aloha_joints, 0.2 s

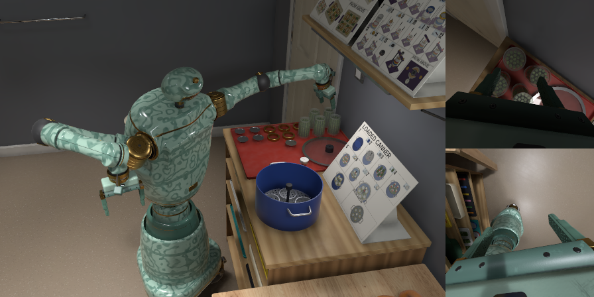R joints 66 136 -38 141 -87 102 -168, 229 -419 196, 0 0 -100, -48 -88 0, 110. L joints 114 86 -86 63 102 -107 78, 421 764 153, 13 36 -92, 93 -36 -1, 73. Torso joints 230. Base. Camera 1132 -1045 1100, -51 66 -54, 80 60 -1
[1.988, 1.504, -1.500, 1.108, 1.772, -1.863, 1.353, 0.67, 1.154, 2.375, -0.655, 2.456, -1.519, 1.780, -2.930, 1.00, 0.230, 0.000, 0.000, 0.000]

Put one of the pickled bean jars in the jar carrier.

[1.940, 1.478, -1.501, 0.952, 1.692, -1.717, 1.247, 0.67, 1.154, 2.375, -0.655, 2.456, -1.519, 1.781, -2.930, 1.00, 0.230, 0.000, 0.000, 0.000]
